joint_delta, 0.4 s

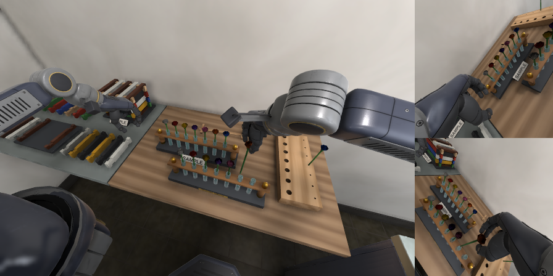R joints 28 106 -74 112 77 -85 68, 422 -12 292, 0 -1 -100, 94 34 0, 24, tips 15 28 124, 23 68 125, 6 66 125, -10 40 65, -21 39 58. L joints 91 98 -87 94 113 -58 -26, 450 410 228, 0 0 -100, -91 42 0, 32, tips 14 -23 124, 24 -70 125, 6 -70 125, -10 -40 66, -22 -39 59. Torso joints 545. Base. Camera 110 23 626, 66 19 -73, 27 -96 0

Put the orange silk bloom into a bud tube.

R497497473511483510513498t500501500i500500500m500499500r500500500l500500500 L500499499500499501500499t500500500i500500500m500500500r500500499l500500500 T501 B500500500
